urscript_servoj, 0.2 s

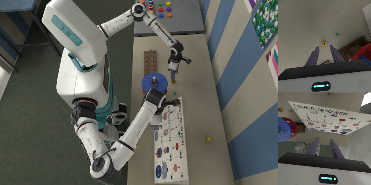R joints 134 55 -112 114 -62 94 60, 379 -249 315, 0 0 -100, -8 -100 0, 48. L joints 104 26 -125 81 109 -64 20, 535 167 97, 2 -2 -100, -46 -89 1, 48. Torso joints 371. Base. Camera 358 -588 1226, -5 49 -87, 100 -4 -8
servoj([2.3315, 0.9607, -1.9505, 1.9953, -1.0900, 1.6424, 1.0475]) # right
rq_move(159) # right
servoj([1.8227, 0.4520, -2.1730, 1.4193, 1.8995, -1.1112, 0.3419]) # left
rq_move(158) # left
set_torso([0.371])
set_base([0.000, 0.000, 0.0000])

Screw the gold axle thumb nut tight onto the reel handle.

servoj([1.7516, 0.4174, -2.1901, 1.3581, 1.8780, -1.0820, 0.3644]) # left
set_base([0.000, 0.000, 0.0004])
